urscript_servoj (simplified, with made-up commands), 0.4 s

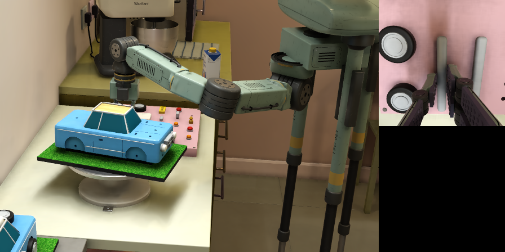R joints -38 99 80 99 -100 -99 -133, 722 -106 907, 0 0 -100, -94 34 0, 14. Torso joints 612. Base. Camera 1088 1668 1662, -29 -88 -38, -96 29 5
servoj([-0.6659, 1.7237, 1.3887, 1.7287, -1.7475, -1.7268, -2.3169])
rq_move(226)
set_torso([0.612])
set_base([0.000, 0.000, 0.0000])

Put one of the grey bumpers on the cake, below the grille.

servoj([-0.7830, 1.7496, 1.2787, 1.8355, -1.7642, -1.7197, -2.3073])
rq_move(254)
set_base([0.000, 0.000, -0.0002])
